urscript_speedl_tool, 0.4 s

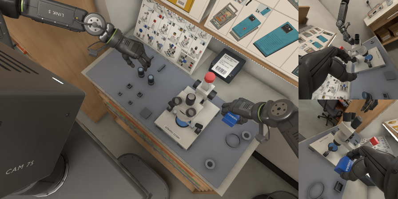R 261 704 247, 2 100 2, -74 0 67, 39, tips 12 14 104, 20 65 105, 6 65 105, -9 35 48, -18 34 43. L -65 613 414, 24 97 -9, -90 25 35, 40, tips 13 -13 104, 20 -66 105, 5 -65 105, -8 -34 55, -18 -33 50. Base. Camera 883, -4 91 42, 100 5 0

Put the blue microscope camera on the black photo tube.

speedl(in_tool([0.047, 0.107, -0.198, -0.02, -0.03, 0.02]), a=5) # right
rq_move(179) # right
set_thumb([0.000, 0.000, 0.000]) # right
set_index([0.000, 0.000, 0.000]) # right
set_middle([0.000, 0.000, 0.000]) # right
set_ring([0.000, 0.000, 0.000]) # right
set_little([-0.001, 0.002, -0.002]) # right
speedl(in_tool([0.000, 0.000, 0.000, 0.00, 0.00, 0.00]), a=5) # left
rq_move(125) # left
set_thumb([0.000, 0.000, 0.000]) # left
set_index([0.000, 0.000, 0.000]) # left
set_middle([0.000, 0.000, 0.000]) # left
set_ring([0.000, 0.000, 0.000]) # left
set_little([0.000, 0.000, 0.000]) # left
set_base([0.000, 0.000, 0.000])
